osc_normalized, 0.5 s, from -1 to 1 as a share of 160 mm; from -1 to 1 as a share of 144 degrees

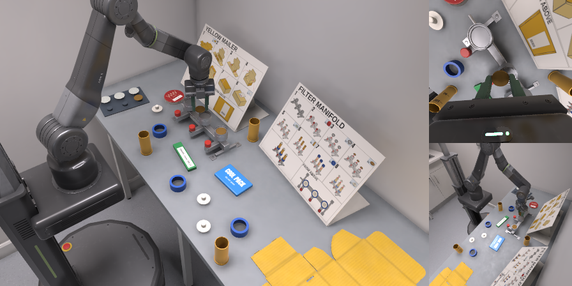R 580 16 127, 0 0 -100, 87 -49 0, 39. Base. Camera -38 -951 1087, 41 57 -71, 82 -58 0

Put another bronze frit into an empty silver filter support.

[0.060, -0.080, -0.028, 0.000, 0.000, 0.000, 0.34, 0.000, 0.000, 0.000]
